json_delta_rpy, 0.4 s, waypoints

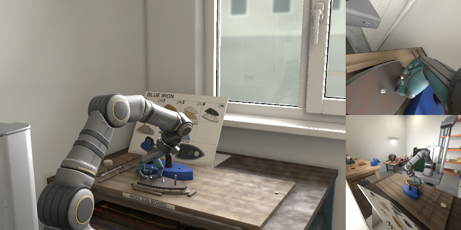R 485 11 38, 1 -1 -100, -29 96 -1, 9, tips 14 24 90, 14 55 92, 6 36 62. Base. Camera -578 -574 498, 89 42 -19, 42 -91 -1

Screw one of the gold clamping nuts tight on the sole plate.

{"arm": {"position": {"x": -2.2, "y": -0.4, "z": -0.7}, "rotation": {"roll": 0.3, "pitch": 0.7, "yaw": 35.1}, "thumb": {"thumb_x": 0.1, "thumb_y": -0.7, "thumb_z": 0.3}, "index": {"index_x": 0.3, "index_y": -0.4, "index_z": 0.5}, "middle": {"middle_x": 0.0, "middle_y": 0.9, "middle_z": -0.7}}, "base": {"forward": 0.1, "left": -0.1, "turn_left": 0.0}}
